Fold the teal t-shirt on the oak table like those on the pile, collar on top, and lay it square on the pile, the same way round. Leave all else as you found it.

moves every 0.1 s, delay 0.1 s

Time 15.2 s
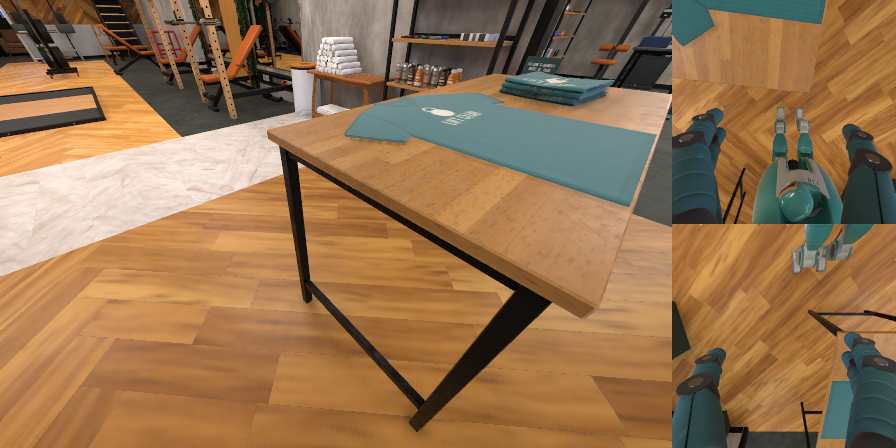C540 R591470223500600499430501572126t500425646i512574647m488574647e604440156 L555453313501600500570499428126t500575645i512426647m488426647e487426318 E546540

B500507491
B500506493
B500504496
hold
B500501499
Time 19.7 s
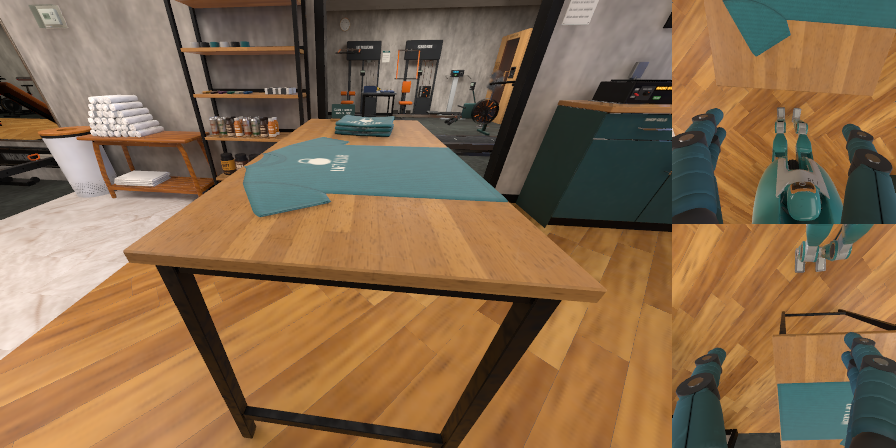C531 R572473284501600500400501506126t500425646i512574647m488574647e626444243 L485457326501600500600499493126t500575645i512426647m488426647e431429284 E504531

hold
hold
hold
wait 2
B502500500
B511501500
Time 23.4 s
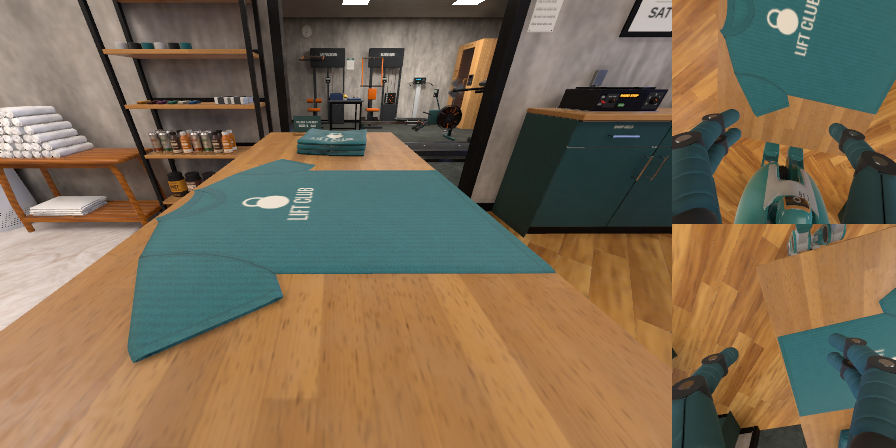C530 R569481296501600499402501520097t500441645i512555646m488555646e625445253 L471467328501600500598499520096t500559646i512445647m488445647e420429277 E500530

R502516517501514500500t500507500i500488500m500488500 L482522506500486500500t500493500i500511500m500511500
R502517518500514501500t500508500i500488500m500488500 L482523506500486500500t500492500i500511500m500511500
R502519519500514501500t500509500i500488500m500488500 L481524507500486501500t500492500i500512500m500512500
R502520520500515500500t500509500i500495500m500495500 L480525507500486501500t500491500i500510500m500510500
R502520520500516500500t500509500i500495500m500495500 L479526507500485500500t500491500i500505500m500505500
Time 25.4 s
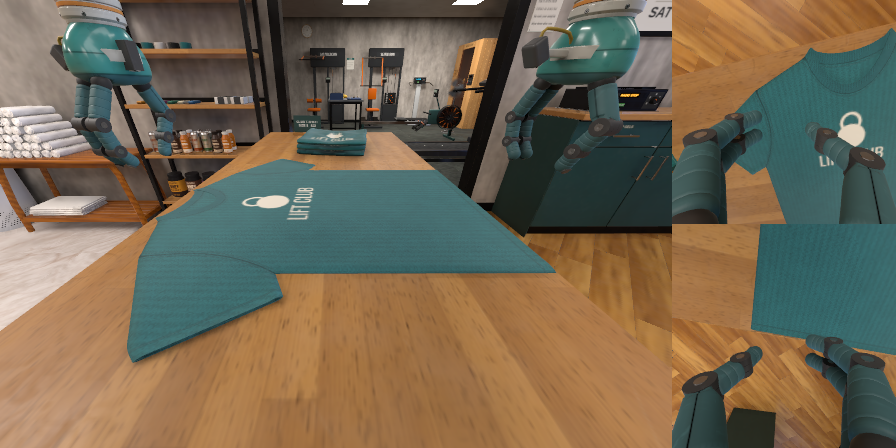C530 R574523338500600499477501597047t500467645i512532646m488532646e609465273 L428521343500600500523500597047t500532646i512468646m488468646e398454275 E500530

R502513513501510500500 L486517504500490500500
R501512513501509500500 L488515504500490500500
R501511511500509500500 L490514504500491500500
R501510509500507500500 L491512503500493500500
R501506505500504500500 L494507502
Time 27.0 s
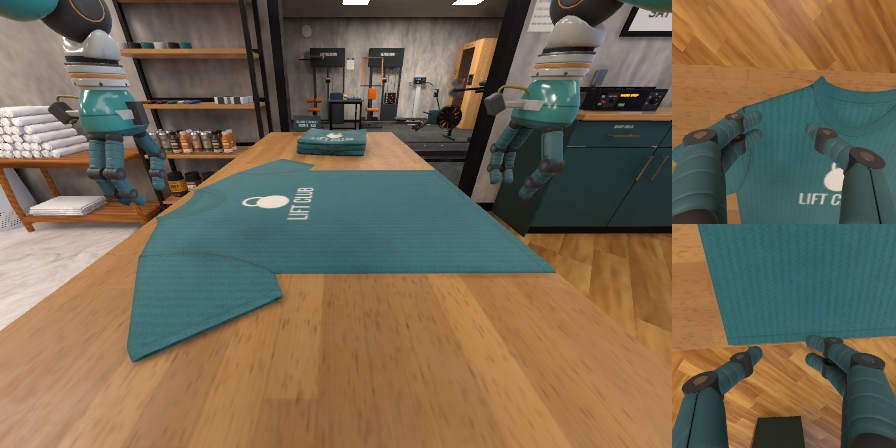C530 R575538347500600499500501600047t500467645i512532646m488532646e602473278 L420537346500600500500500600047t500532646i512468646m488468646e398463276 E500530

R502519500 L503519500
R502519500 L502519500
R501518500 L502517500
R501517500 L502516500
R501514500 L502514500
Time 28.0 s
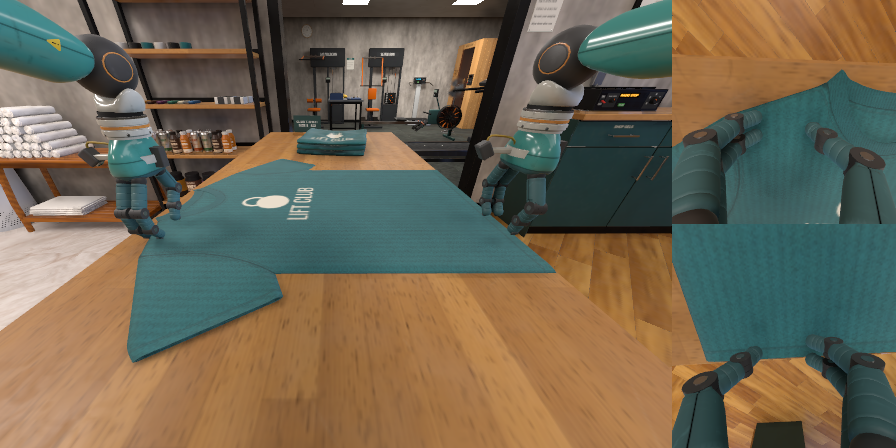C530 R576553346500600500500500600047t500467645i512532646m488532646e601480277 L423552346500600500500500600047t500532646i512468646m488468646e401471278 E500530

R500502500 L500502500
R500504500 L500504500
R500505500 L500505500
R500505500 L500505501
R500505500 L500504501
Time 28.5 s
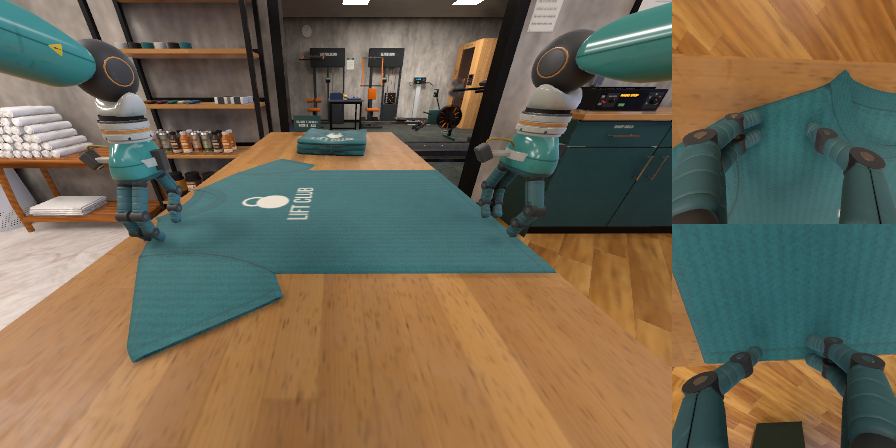C530 R576554346500600500500500600047t500467645i512532646m488532646e600481278 L422553346500600500500500600047t500532646i512468646m488468646e401472278 E500530

R501504500 L500504500
hold
hold
Lt500501500
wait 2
R499501500 Lm500501501
R499502500
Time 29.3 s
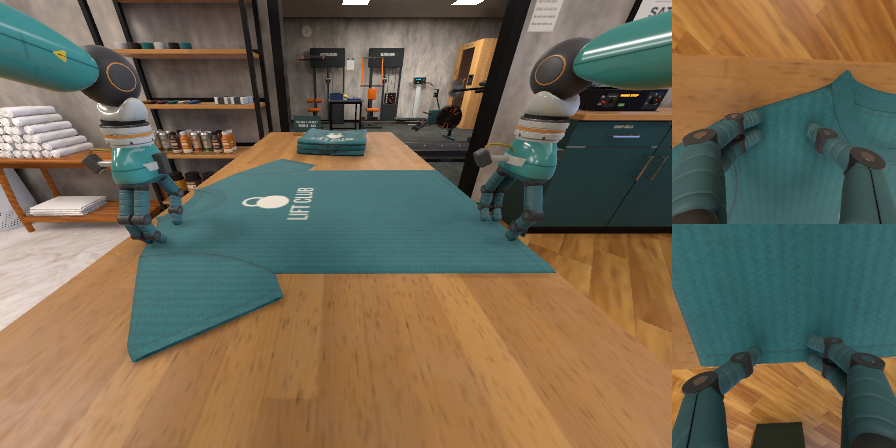C530 R577556346500600499500501600047t500467645i512532646m488532646e600482278 L422555346500600500500500600048t500533645i512468646m488468646e402473278 E500530

R500502500
R500502501
hold
hold
R500500500
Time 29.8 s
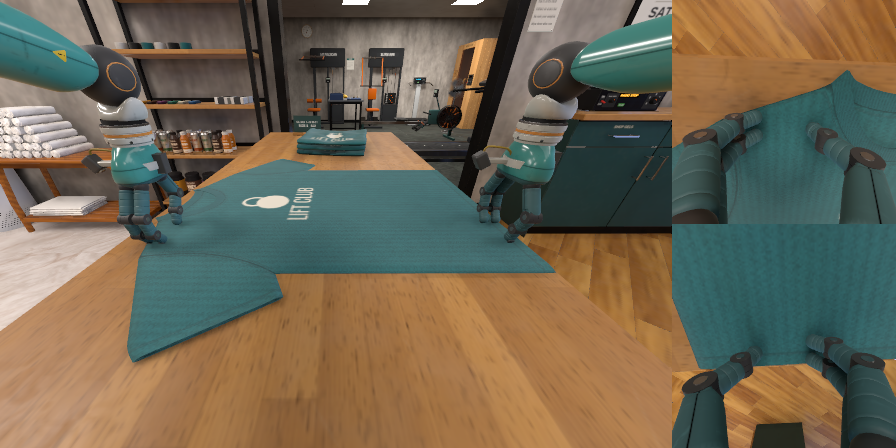C530 R576557346500600500500500600047t500467645i512532646m488532646e600483278 L422555346500600500500500600048t500533645i512468646m488468647e402473278 E500530

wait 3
R500501501
R500502501
R500502500
hold
hold
R500502500t500504500i500496500m500496500 Lt500496500i500504500m500505500
Rt500505500i500495500m500495500 Lt500495500i500505500
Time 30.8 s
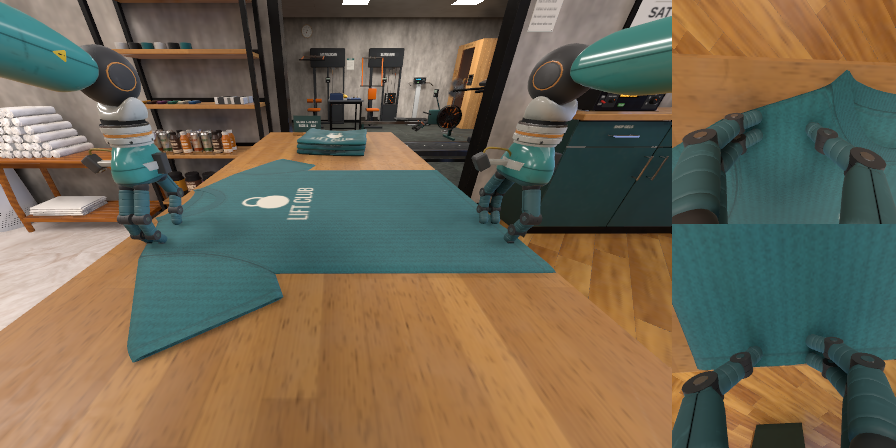C530 R577557346500600500500500600047t500467645i512532646m488532646e600483278 L422555346500600500500500600047t500533645i512468646m488468647e402473278 E500530

Lm500506500
R500502500t500505500i500495500m500495500 Lt500495500i500505500m500506500
Rt500505500i500495500m500495500 Lt500495500i500505500
Rt500505500 Lt500495500m500505500
Rt500505500i500495500m500495500 Lt500495500i500505500m500505500
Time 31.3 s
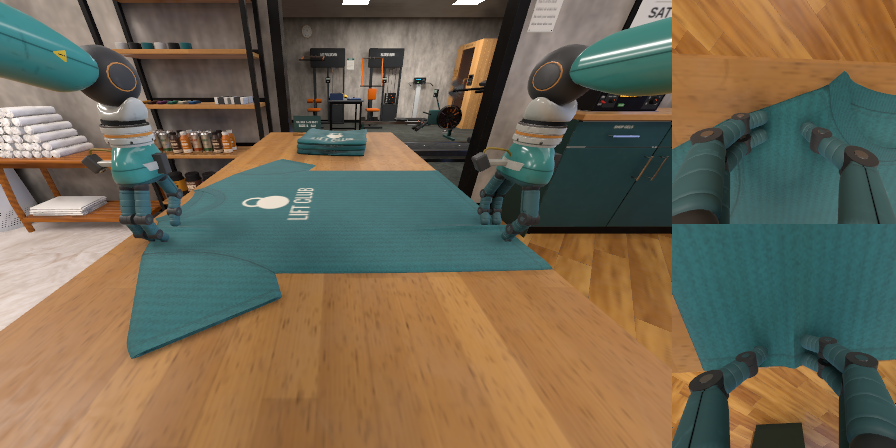C530 R577558347500600500500500600034t500474645i512525646m488526646e600483278 L422555346500600500500500600034t500526646i512475646m488475647e402473278 E500530

Rt500505500i500495500 Lt500495500i500505500m500505500
Rt500505500i500495500m500496500 Lt500495500m500505500
Rt500505500i500495500m500496500 Lt500495500i500505500m500505500
Rt500505500i500495500m500496500 Lt500495500i500505500m500505500
Rt500505500i500495500m500496500 Lt500494500m500505500
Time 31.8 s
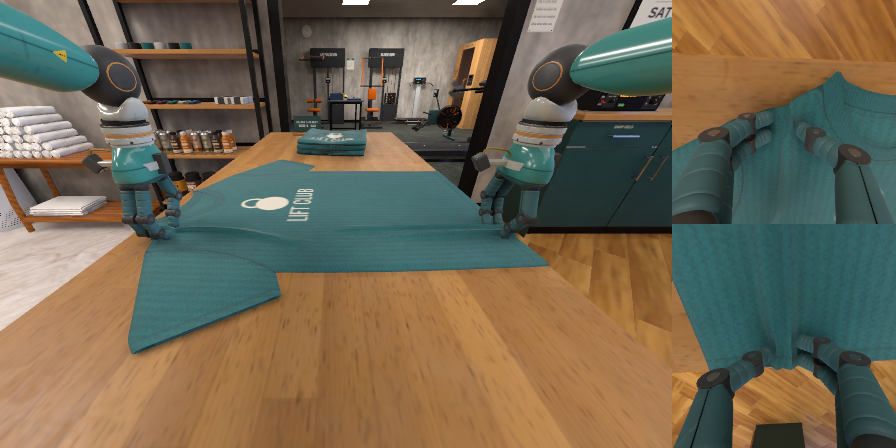C530 R577557347500600500500500600022t500481645i512520647m488521646e600483278 L423555346501600500500500600022t500520646i512482646m488480647e402473278 E500530

Rt500505500i500495500m500496500 Lt500494500i500505500m500505500
Rt500505500i500495500m500496500 Lt500494500i500505500m500505500
Rt500505500i500495500m500496500 Lt500494499m500505500
Rt500505500i500494500m500496500 Lt500494499i500505500m500505500
Rt500505500m500496500 Lt500494500i500505500m500505500
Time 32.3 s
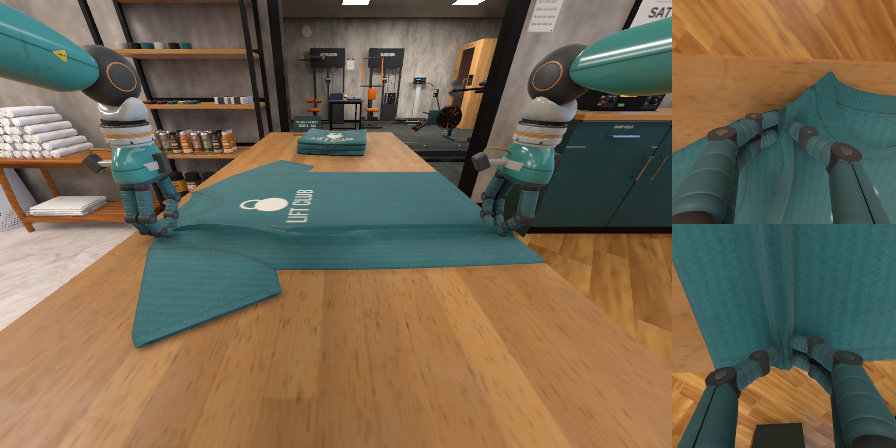C530 R577557347500600500500500600010t500488645i512514647m488515646e600483278 L423555346501600500500500600008t500512646i512488647m488486647e402473278 E500530

Rt500505500i500494499m500496500 Li500505500m500505500
Rt500505500i500494499m500496500 Lt500494500i500506500m500505500
Rt500506499i500493499m500495500 Lt500499499i500506500m500506500
Rt500501499m500495500 Li500507499m500507499
Ri500498499m500494500 Li500508498m500505499
R500503500500500500500m500494500 Lt500490496i500506497m500505497
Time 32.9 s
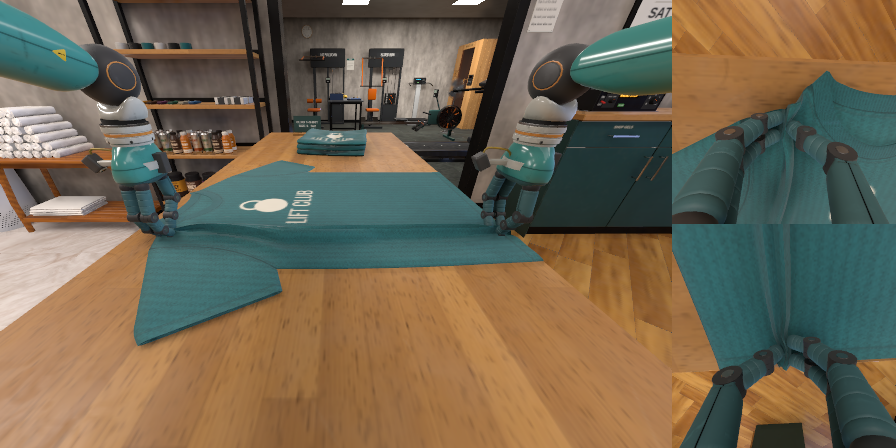C530 R577557347500600500500500600003t500490646i512511648m488511647e600483278 L423554346501600500500500600004t500513647i512493648m488491648e402473279 E500530

Rm500493499 Lt500481492i500511494m500511495
Rt500502499m500496499 Lt500474487i500517491m500516492
Rt500510496i500492497m500493497 Lt500473486i500519490m500518492
Rt500518492i500485494m500487494 Lt500474486
Rt500524487i500481491m500482491
hold
R500502499 L500501499
R500498499 L500497499
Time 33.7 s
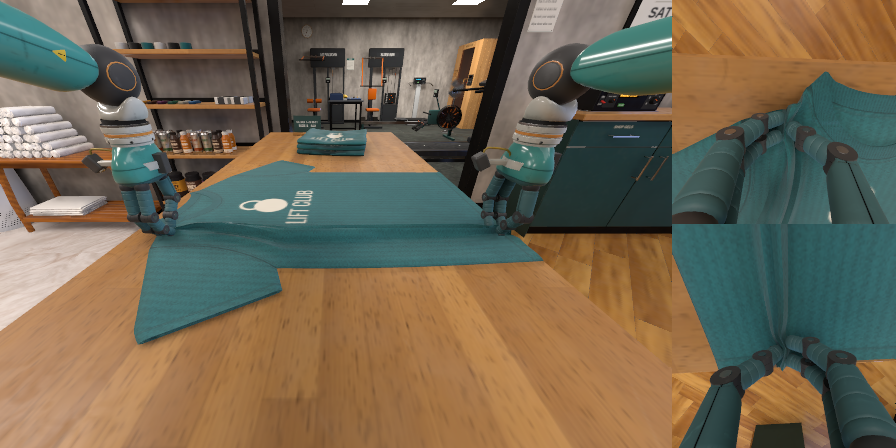C530 R576557347500600500500500600001t500491646i512509647m488508647e600483278 L423554346500600500500500600001t500511646i512493647m488492647e402473278 E500530

R501493500e502493500 L500493500
R501488500 L499488501
R500485500 L499486500
R500484499 L500485499
R500483499 L501484500
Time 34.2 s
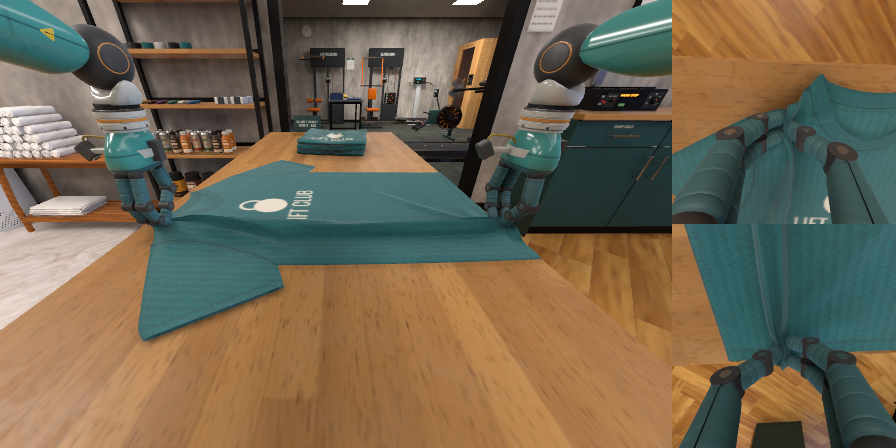C530 R576552347500600500500500600001t500491646i512509647m488508647e601480277 L422549346500600500500500600001t500511646i512493647m488492647e401470278 E500530

R500482500 L500482501
R500481500 L500481500
R500480499 L500480499
R500480499 L500480500
R501481500 L500481500
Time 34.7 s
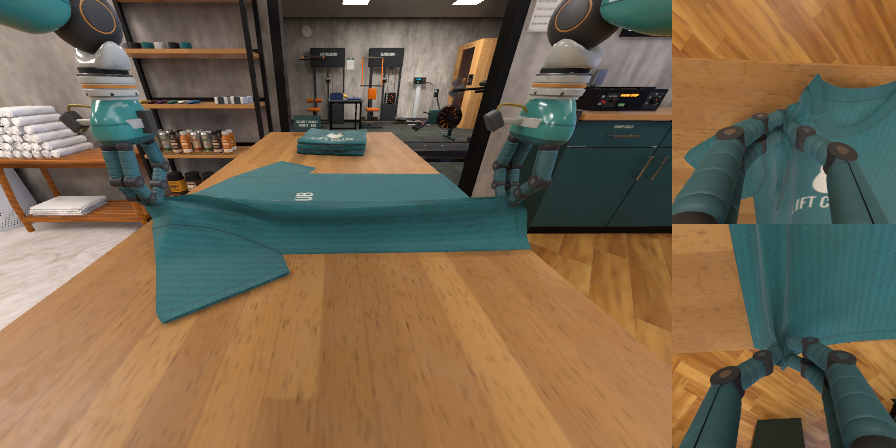C530 R576541346500600500500500600001t500491646i512509647m488508647e603475277 L423538346500600500500500600001t500511646i512493647m488492647e399464277 E500530

R501481500 L500481500
R500482500 L500482500
R500483500 L500483500
R500485499 L500485500
R500485499 L500486500
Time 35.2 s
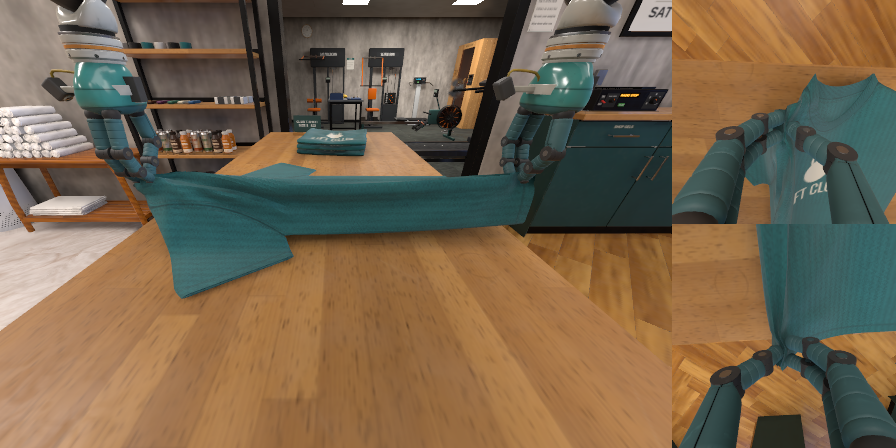C530 R577531347500600500500500600001t500491646i512509647m488508647e604470277 L423528346500600500501500600001t500511646i512493647m488492647e398459276 E500530

R500488500e500490500 L500488500
R500491500 L500491500
R500495500 L500495500
hold
hold
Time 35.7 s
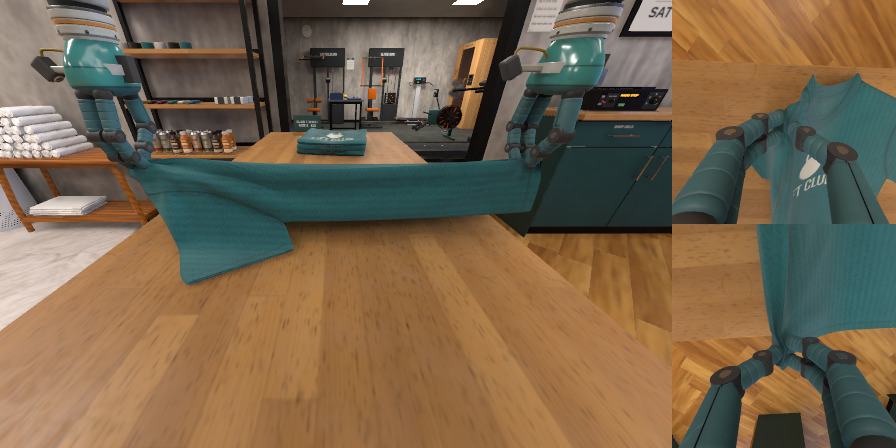C530 R577526346500600500500500600001t500491646i512509647m488508647e604466277 L423523346500600500501500600001t500511646i512493647m488492647e398457276 E500530

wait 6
R500499500
R500493500501500500500 L500494500501499500500
R500487499502500500500 L500487500502499500500
R501483499502500500500 L499482499502500500500
R501482499502500500500 L499482499502500500500
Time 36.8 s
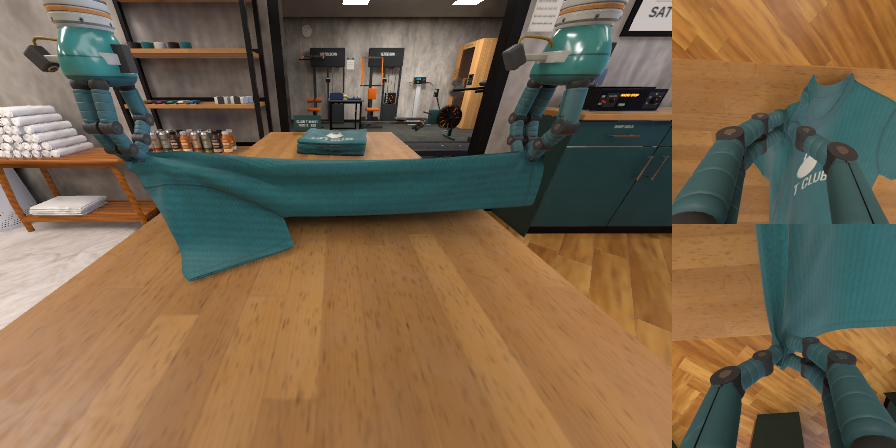C530 R577522346500600502500498600001t500491646i512509647m488508647e605465276 L423519346500600502500498600001t500511646i512493647m488492647e398455275 E500530

R500480499502500500500 L500481499503500500500
R500479498503500500500 L500479499503500500500
R500478498503500500500 L500478499503500500500
R500477498503500500500 L500477499503500500500
R500476498503500500500 L500476498503500500500
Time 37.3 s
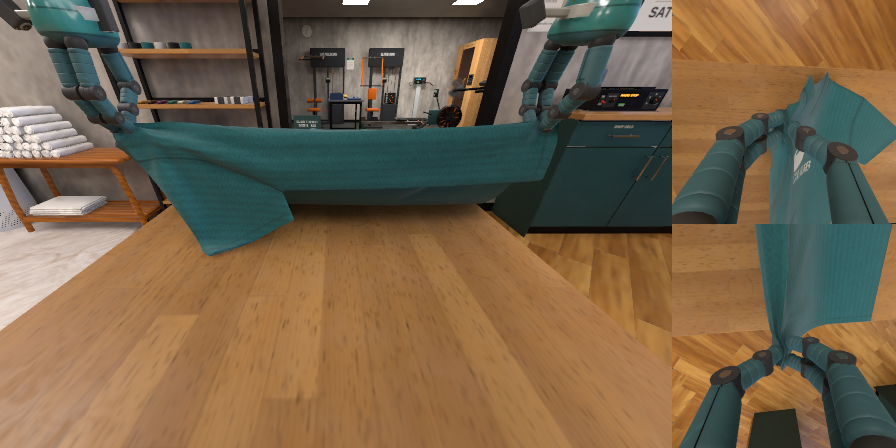C530 R576511346500600507500493600001t500491645i512509647m488508647e607460274 L423508345500600507500493600001t500511646i512493647m488492647e395450272 E500530

R501476497503500500500 L499475498503500500500
R500475497503500500500 L500475498503500500500e497485493
R500474497504500500500 L500474497503500500500
R500474496504500500500 L500473497504500500500
R500473496504500500500e504485493 L500473496504500500500
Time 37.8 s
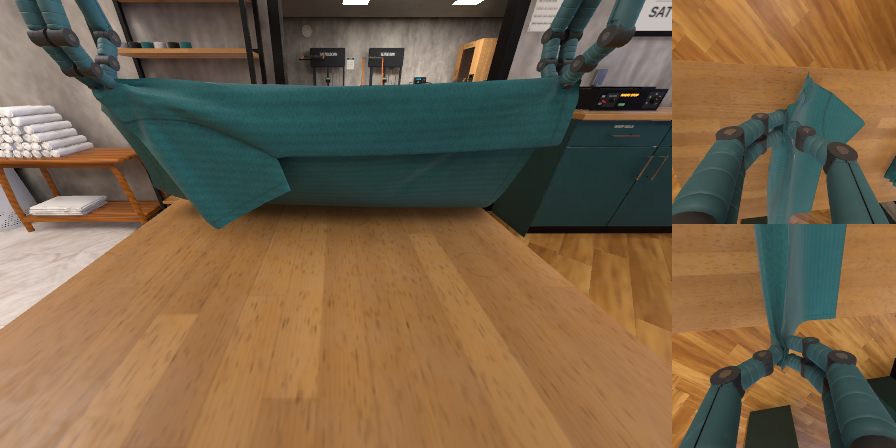C530 R576496345500599514500486599001t500491645i512509647m488508647e609455272 L423494344500599513500487599001t500511646i512493647m488492647e393442269 E500530

R500473495505500500500 L500473496505500500500
R500473494506500500500 L500473495506500500500
R500474493507500500500 L499473494507500500500
R500473492508500500500 L499473493508500500500
R499473491508500500500 L499473491508500500500
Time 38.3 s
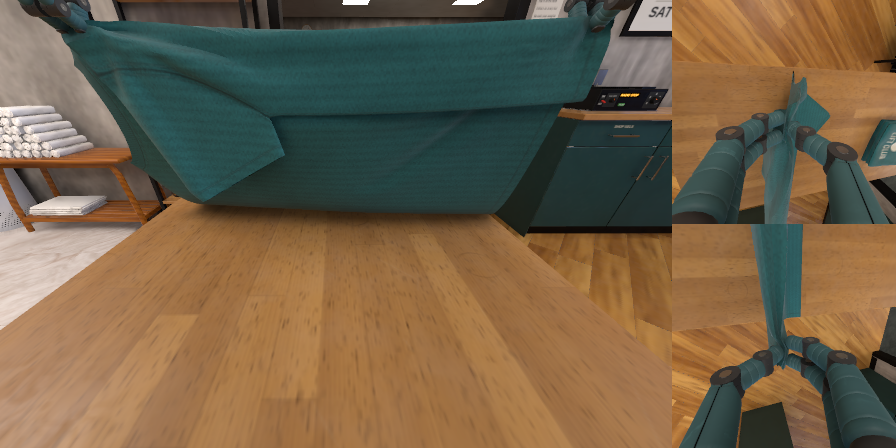C530 R576482342500597525500475597000t500491645i512509647m488508647e613448267 L422479341500597525500475597001t500511646i512493647m488492647e389437263 E500530

R499474489508500500500 L499473489508500500500
R499475488508500500500 L498474489508500500500
R499475487508500500500 L498474488508500500500
R499474486508500500500 L498475486508500500500
R498475485507500500500 L498475486508500500500
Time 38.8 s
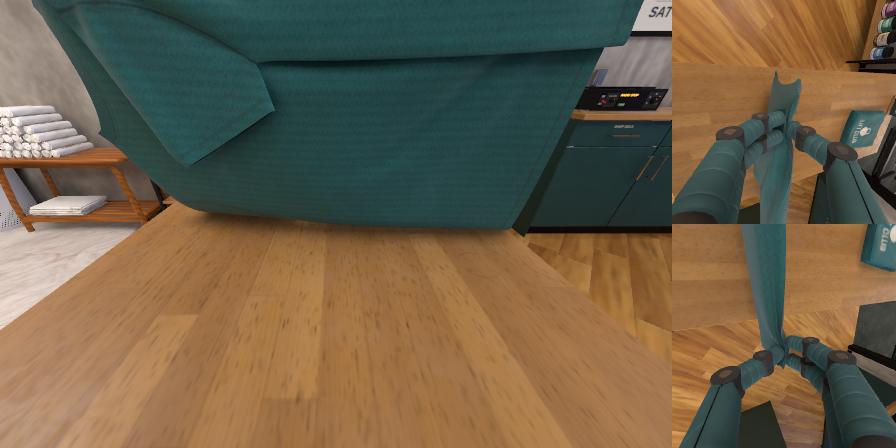C530 R576467336500592540500460592000t500492645i512509647m488508647e618444260 L422465336500592540500460592001t500511646i512493647m488492647e383432254 E500530

R498476484507500500500 L498475486508500500500
R498476485508500500500 L498475485508500500500
R499477485508500500500 L498476485508500500500
R499477485508500500500e507491484 L498476486508500500500
R498478486508500500500 L498478487507500500500
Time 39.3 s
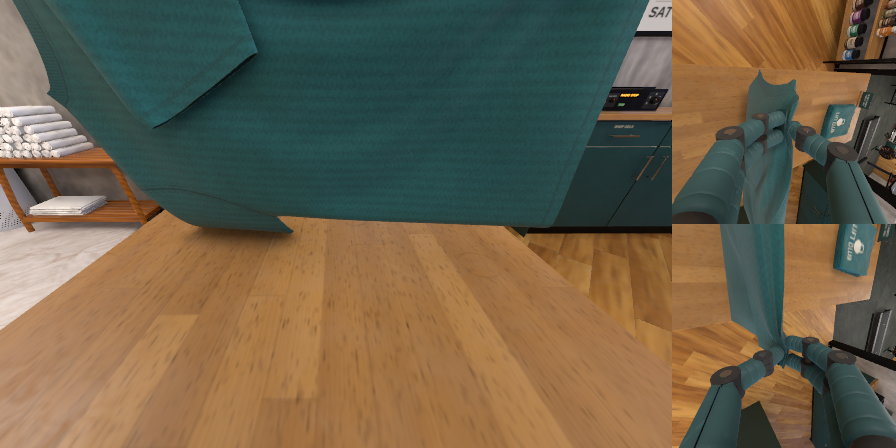C530 R575454328500585553500447585000t500492645i512509647m488508647e623440253 L421451328500584553500447584001t500511646i512493647m488492647e378430244 E500530

R498478486507500500500 L499478487508500500500
R498480487507500500500 L498479487508500500500
R499480487508500500500 L498479486507500500500
R499480486507500500500 L498480486507500500500
R499481486507500500500 L499481487507500500500
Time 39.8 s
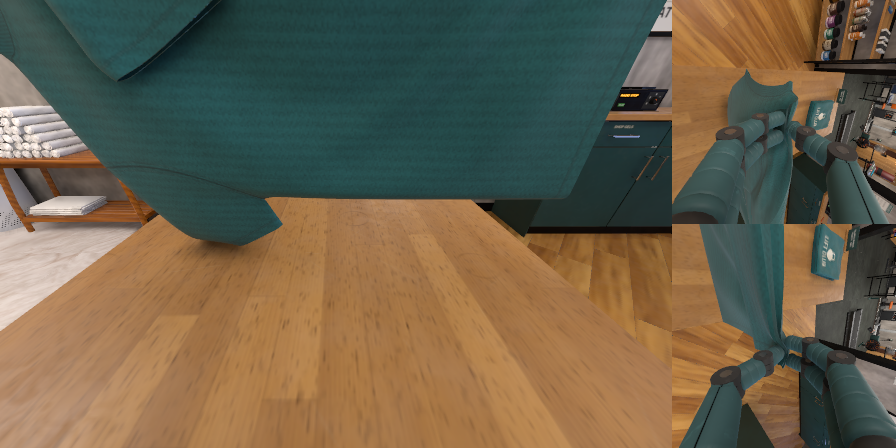C530 R574442321500576565500435576000t500492645i512509647m488508647e625436246 L420439320500576565500435576000t500511646i512493647m488493647e375429236 E500530

R498483487507500501500 L499482487507500500500
R499484487506500500500 L498483487507500500500
R499484487506500500500 L498484488506500500500
R499485488506500500500 L498485488506500500500
R499486488506500500500 L499485488506500500500
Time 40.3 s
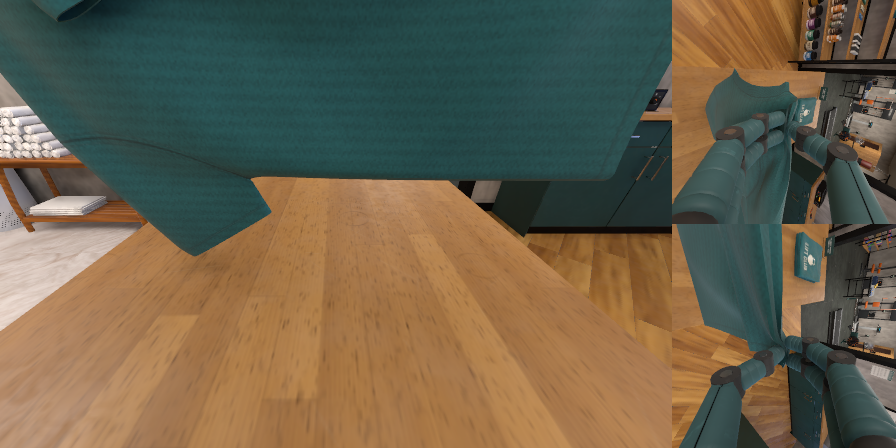C530 R573432314500567574500426567000t500492645i512509647m488508647e627434241 L419430314499567574501426567000t500511646i512493647m488493646e372430229 E500530

R499487489505500500500 L499486489505500500500
R499488490505500500500 L499488490504500500500
R499489490504500500500 L498489491504500500500
R499490491504500500500 L499490491504500500500
R499492492504500500500 L499491492504500500500m500516492
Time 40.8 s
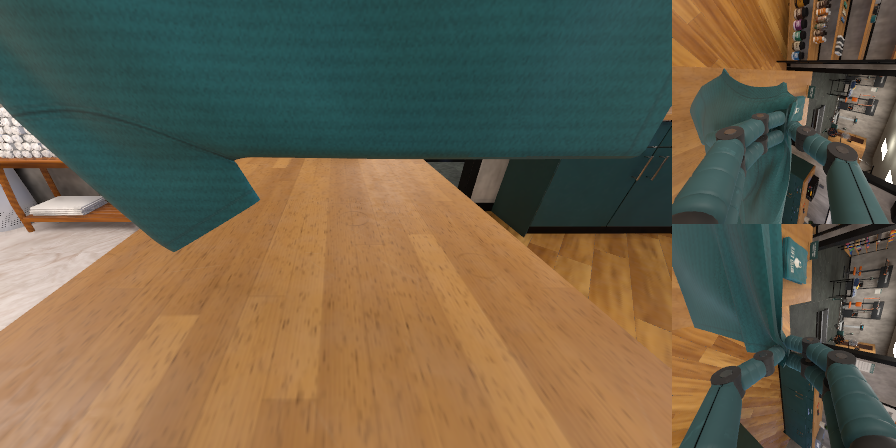C530 R572425309500560580500420560000t500492645i512509647m488508647e629433237 L418423308499560580501420560000t500511646i512493647m488493646e371430224 E500530

R500495495 L499495495
L500498499501500500500
L500500501
hold
hold
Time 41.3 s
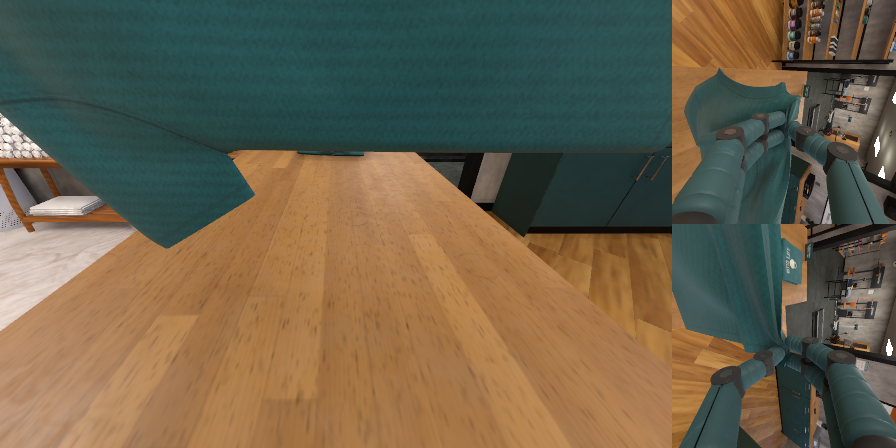C530 R572424307500558582500418558000t500492645i512509647m488508647e629433235 L418421307500557582501418557000t500511646i512493647m488493646e370431222 E500530

hold
hold
B497500500
B488500500
B475500500
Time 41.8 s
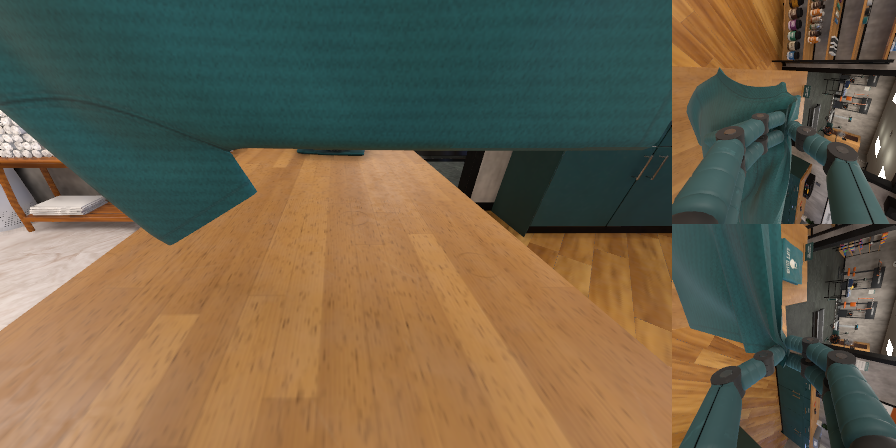C530 R572424307500558582500418558000t500492645i512509647m488508647e629433235 L418421307499558582501418558000t500511646i512493647m488493646e370431222 E500530

L500498494 B463500500
B453500500
B445500500
B440500500
B437500500
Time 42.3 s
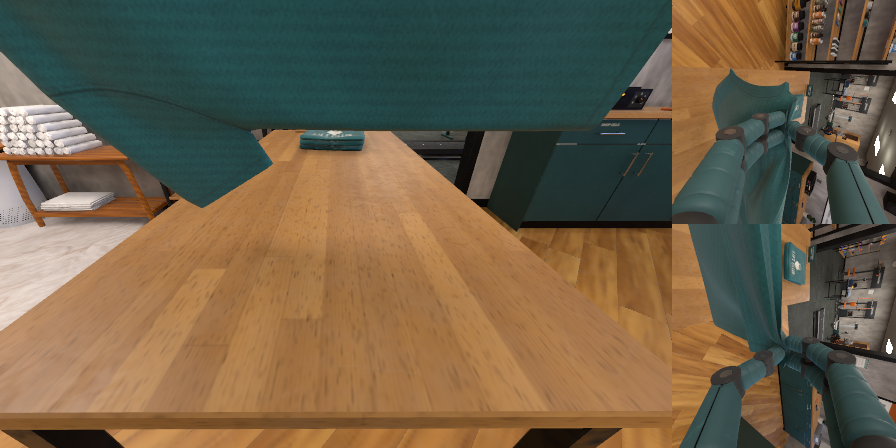C530 R572424307500558582500418558000t500492645i512509647m488508647e629433238 L418421306499558582501418558000t500511646i512493647m488493646e370431225 E500530

B438500501
B441500501
B447500500
B456500500
B467500500
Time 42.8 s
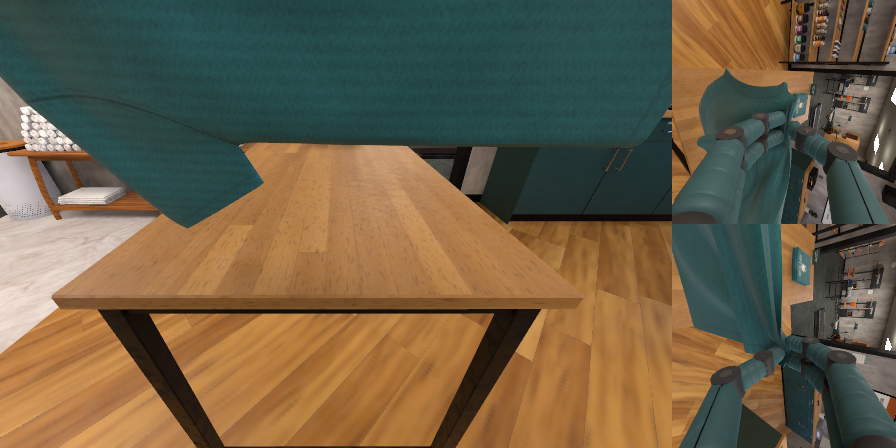C530 R572424307500557582500418557000t500492645i512509647m488508647e629433238 L418421306500557582501418557000t500511646i512493647m488493646e370431225 E500530

B479500500
B491500500
hold
hold
hold
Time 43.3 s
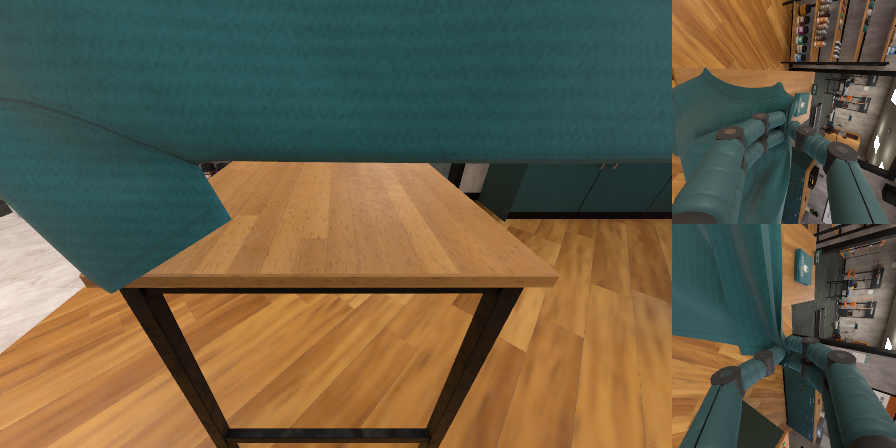C530 R572424307500558582500418558000t500492645i512509647m488508647e629433235 L418421306499557582501418557000t500511646i512493647m488493646e370431222 E500530

hold
hold
hold
hold
hold
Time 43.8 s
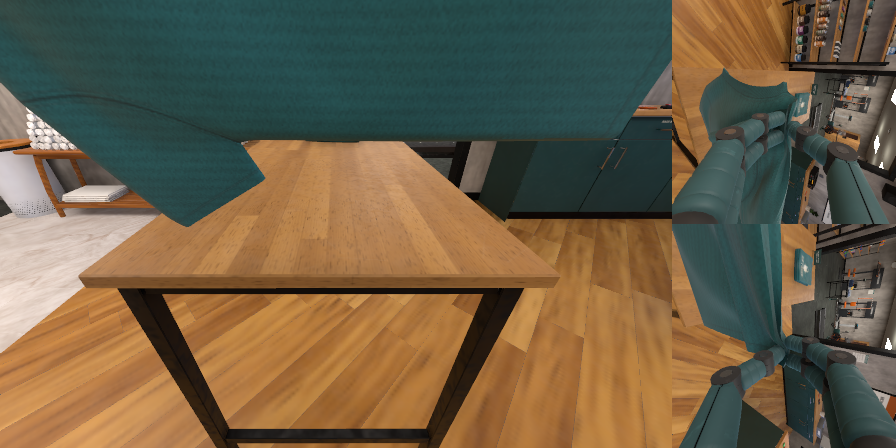C530 R572424307500558582500418558000t500492645i512509647m488508647e629433235 L418421306500557582501418557000t500511646i512493647m488493646e370431222 E500530

hold
hold
hold
hold
hold
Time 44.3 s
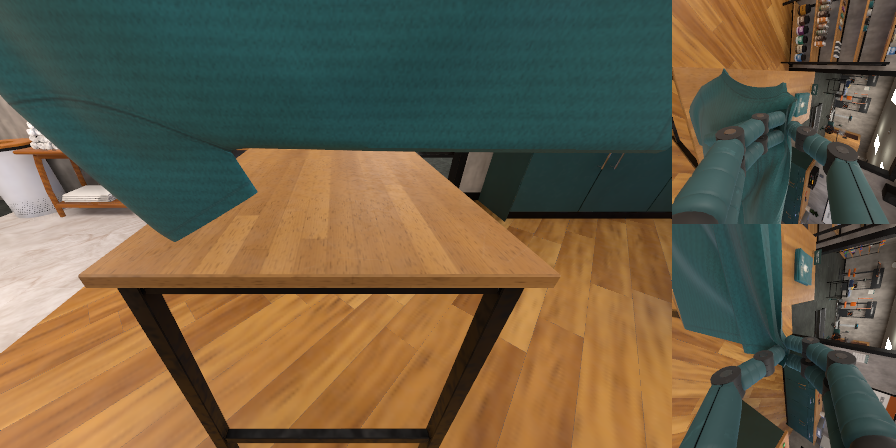C530 R572424307500558582500418558000t500492645i512509647m488508647e629433235 L418421306500557582501418557000t500511646i512493647m488493646e370431222 E500530

R500500500 L500500500
hold
hold
hold
hold
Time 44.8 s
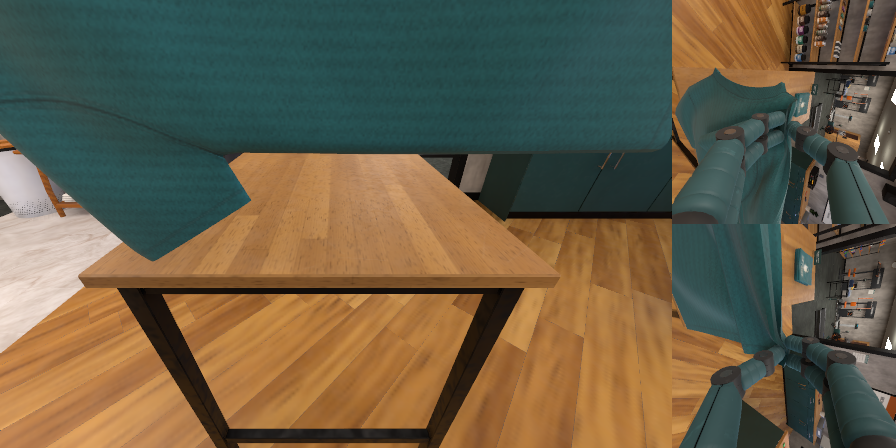C530 R572424307500558582500418558000t500492645i512509647m488508647e629433235 L418421306499557582501418557000t500511646i512493647m488493646e370431222 E500530

hold
hold
hold
hold
hold
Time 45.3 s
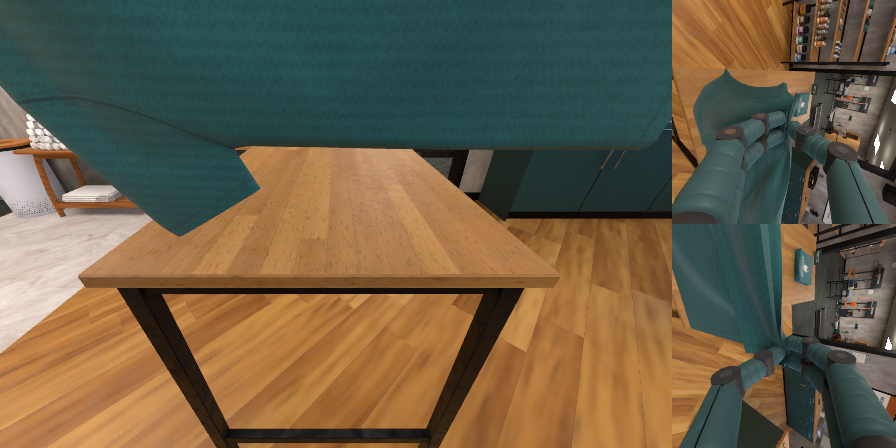C530 R572424307500558582500418558000t500492645i512509647m488508647e629433235 L418421306500557582501418557000t500511646i512493647m488493646e370431222 E500530

hold
hold
hold
hold
hold
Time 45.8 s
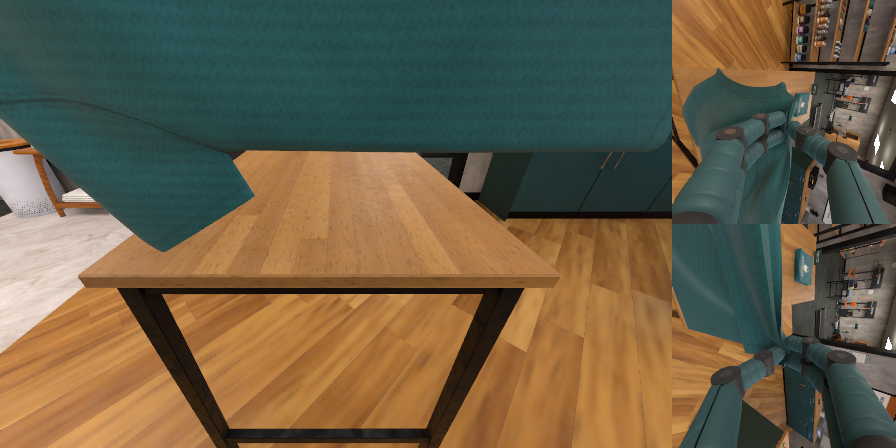C530 R572424307500558582500418558000t500492645i512509647m488508647e629433235 L418421306500557582501418557000t500511646i512493647m488493646e370431222 E500530

hold
hold
hold
hold
hold
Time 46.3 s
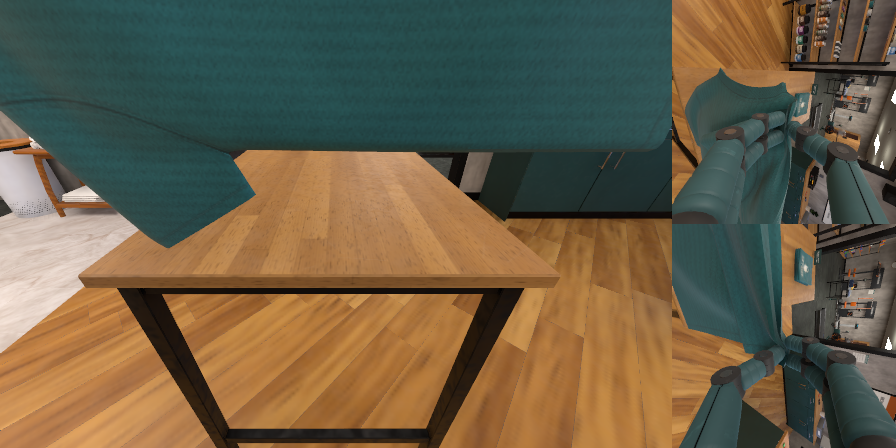C530 R572424307500558582500418558000t500492645i512509647m488508647e629433235 L418421306500557582501418557000t500511646i512493647m488493646e370431222 E500530

hold
hold
hold
hold
hold
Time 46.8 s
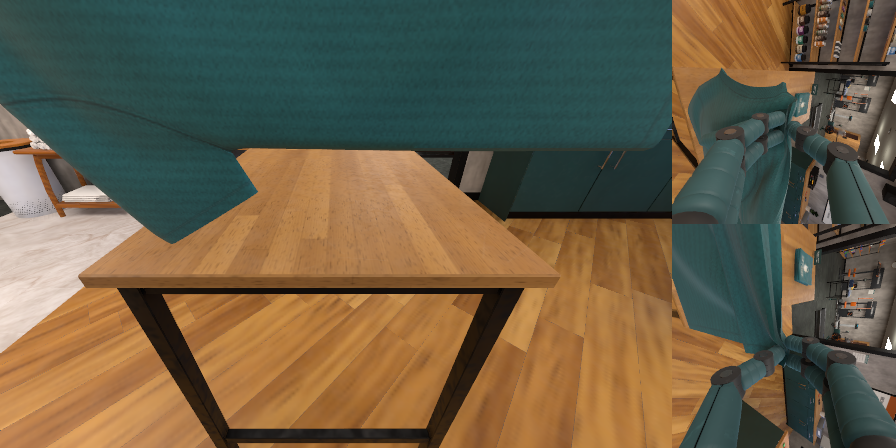C530 R572424307500558582500418558000t500492645i512509647m488508647e629433235 L418421306500557582501418557000t500511646i512493647m488493646e370431222 E500530

hold
hold
hold
hold
hold
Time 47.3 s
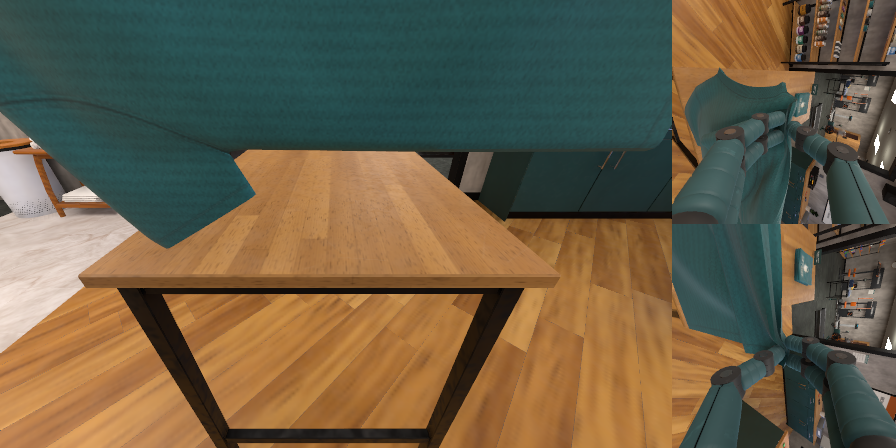C530 R572424307500558582500418558000t500492645i512509647m488508647e629433235 L418421306499557582501418557000t500511646i512493647m488493646e370431222 E500530

hold
hold
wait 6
R500500499 L500500499
R500503494 L500503494
R501506489499500500500 L500505489499500500500
